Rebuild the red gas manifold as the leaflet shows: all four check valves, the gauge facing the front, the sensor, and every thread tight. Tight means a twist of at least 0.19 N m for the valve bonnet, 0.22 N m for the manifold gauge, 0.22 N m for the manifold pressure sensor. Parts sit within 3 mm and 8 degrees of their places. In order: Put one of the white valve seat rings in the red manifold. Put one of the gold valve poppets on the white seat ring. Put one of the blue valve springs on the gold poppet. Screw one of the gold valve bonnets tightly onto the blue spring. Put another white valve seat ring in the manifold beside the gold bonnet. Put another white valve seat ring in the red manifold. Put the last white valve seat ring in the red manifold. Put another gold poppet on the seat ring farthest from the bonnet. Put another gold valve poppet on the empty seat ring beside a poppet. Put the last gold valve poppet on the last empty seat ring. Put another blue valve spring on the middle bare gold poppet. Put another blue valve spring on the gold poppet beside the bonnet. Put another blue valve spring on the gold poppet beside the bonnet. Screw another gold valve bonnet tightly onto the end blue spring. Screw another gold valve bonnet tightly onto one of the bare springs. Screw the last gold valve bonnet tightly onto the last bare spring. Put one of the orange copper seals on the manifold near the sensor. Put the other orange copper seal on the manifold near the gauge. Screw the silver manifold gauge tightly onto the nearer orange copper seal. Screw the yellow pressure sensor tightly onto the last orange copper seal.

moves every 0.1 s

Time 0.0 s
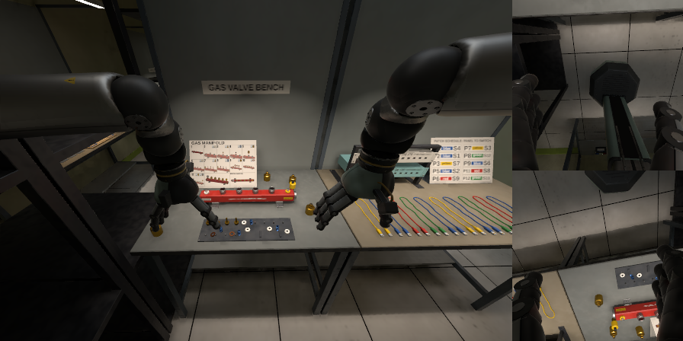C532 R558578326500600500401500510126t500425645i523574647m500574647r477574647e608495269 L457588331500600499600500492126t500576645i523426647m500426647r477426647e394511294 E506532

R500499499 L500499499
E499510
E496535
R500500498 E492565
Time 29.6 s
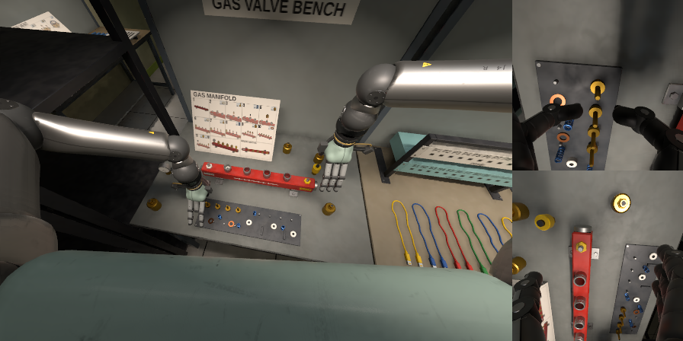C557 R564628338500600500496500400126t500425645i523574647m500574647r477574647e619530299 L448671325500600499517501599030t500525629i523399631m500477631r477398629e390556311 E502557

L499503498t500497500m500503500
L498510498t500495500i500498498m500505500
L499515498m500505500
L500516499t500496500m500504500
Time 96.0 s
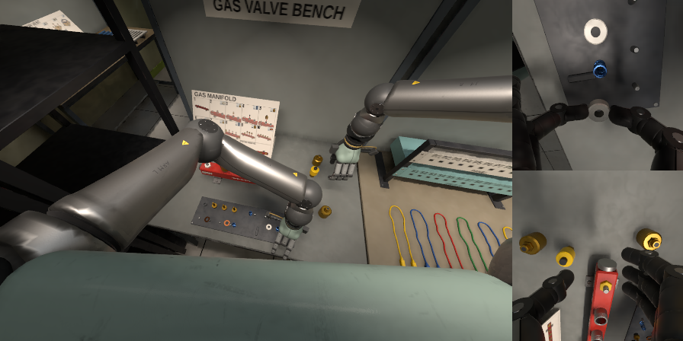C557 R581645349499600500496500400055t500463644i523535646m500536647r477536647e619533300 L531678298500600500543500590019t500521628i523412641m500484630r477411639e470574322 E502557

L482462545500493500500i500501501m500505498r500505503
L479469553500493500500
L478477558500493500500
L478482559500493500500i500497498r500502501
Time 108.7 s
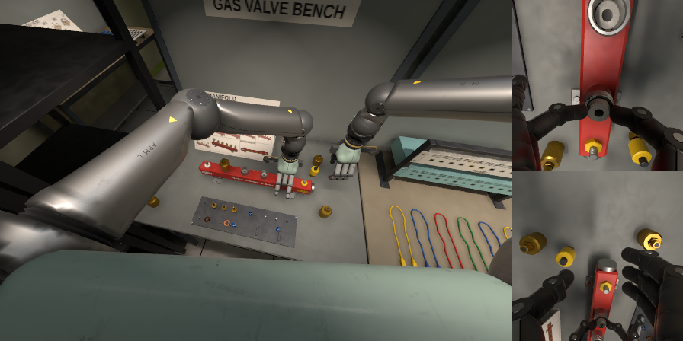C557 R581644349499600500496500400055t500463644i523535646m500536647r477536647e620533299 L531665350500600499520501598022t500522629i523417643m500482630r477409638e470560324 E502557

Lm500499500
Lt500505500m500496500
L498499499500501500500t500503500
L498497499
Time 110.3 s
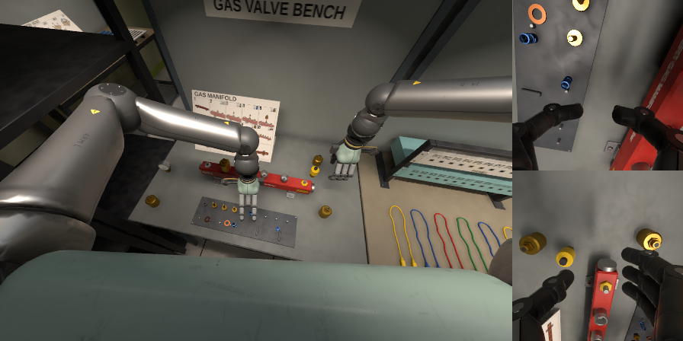C557 R581645349499600500496500400055t500463644i523535646m500536647r477536647e620533299 L491666328500600500502500600029t500524629i523398629m500477631r477397629e430560328 E502557

L456515476500494500500
L463516479500494500500
L472514484499496500500
L485508491
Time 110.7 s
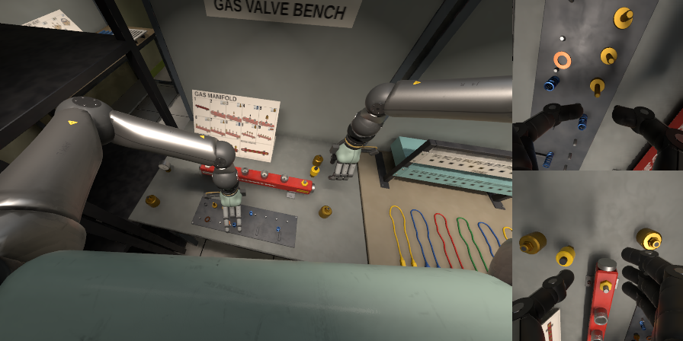C557 R581644349499600500496500400055t500463644i523535646m500536647r477536647e621533299 L478672320500600499495501600029t500524629i523398629m500477631r477397629e415564323 E502557

L495502497500499500500
hold
hold
hold
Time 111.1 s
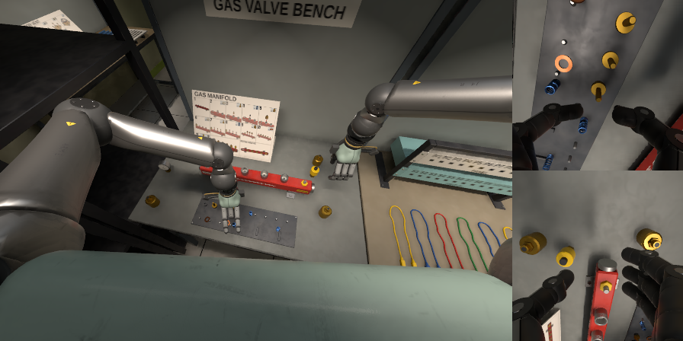C557 R581645349499600500496500400055t500463644i523535646m500536647r477536647e620533299 L477673320500600500494501600029t500524629i523398629m500477631r477397629e413564323 E502557

hold
L500506499t500497500m500503500
L500513499t500495500m500505500
L500516499m500505500e506506501
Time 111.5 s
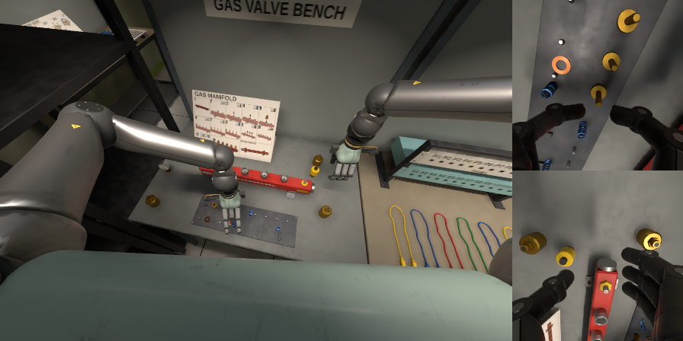C557 R581644349499600500496500400055t500463644i523535646m500536647r477536647e620533299 L477676320500600499494501600023t500521629i523398629m500481631r477397629e414566323 E502557

L499515499m500504500e504507500
L499511500t500501500m500501499
L499508499t500499499i500504503m500504498r500502502
Lt500499500i500499500m500501500r500500499
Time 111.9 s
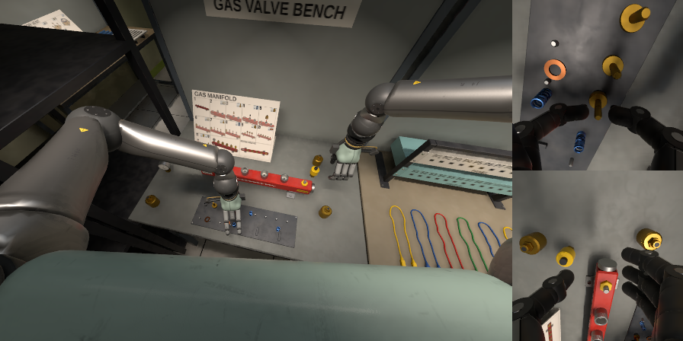C557 R581644349499600500496500400055t500463644i523535646m500536647r477536647e620533299 L477681320500600499494501600018t500520628i523400631m500484629r477398630e415569323 E502557

Lt500499500i500499500m500501500r500500499
L500499499t500498499i500503503m500503499r500502502
Lt500499500i500499500m500500501r500497498
Lm500499501
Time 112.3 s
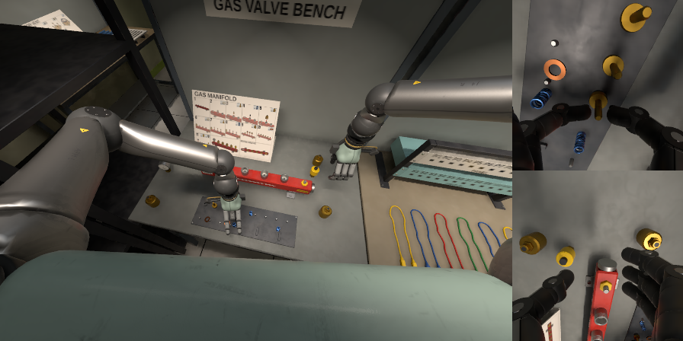C557 R581644349499600500496500400055t500463644i523535646m500536647r477536647e620533299 L477681320500600499494501600016t500519628i523400631m500485630r477400632e416569323 E502557

Lm500498501
Lt500497500m500503500
Lt500495500m500505500
Lt500495500
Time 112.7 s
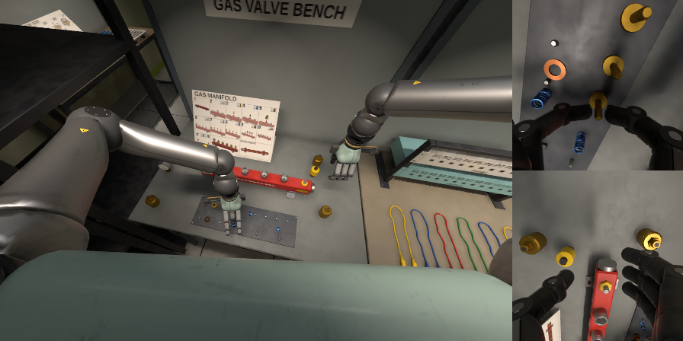C557 R581644349499600500496500400055t500463644i523535646m500536647r477536647e620533299 L477681320500600499494501600011t500516629i523398629m500488630r477399631e416569323 E502557

Lt500496500m500505500
Lt500496500m500505500
Lm500505500
L499498499t500500499i500501501m500502499
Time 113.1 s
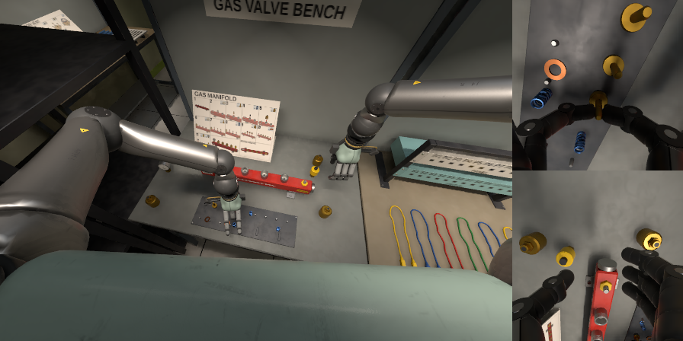C557 R581644349499600500496500400055t500463644i523535646m500536647r477536647e620533299 L477681320500600499494501600005t500513629i523397629m500491631r477399631e416569323 E502557

L499494499t500499498i500504504m500503497r500501501
L501486500500501500500i500506505r500503503
L505476502500502500500t500497499i500506505m500505498r500505504
L516467508500504500500i500506505r500505504
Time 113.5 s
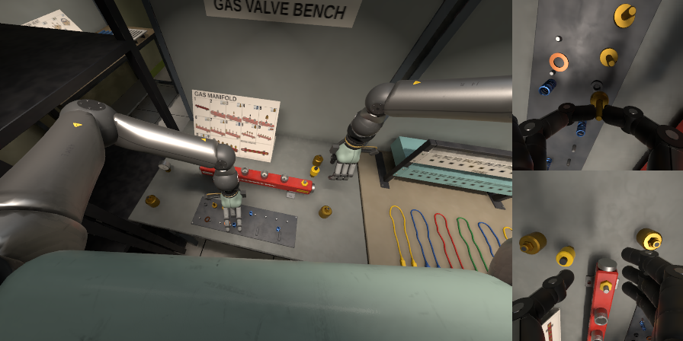C557 R581644349499600500496500400055t500463644i523535646m500536647r477536647e620533299 L479673321501600499496501600004t500513628i523403634m500491630r477403634e416566323 E502557

L531462515500505501500i500506505r500504503
L543463522500506501500m500504498r500504503
L550471526500507500500i500501501e547481511
L555477529500507500500e553484508
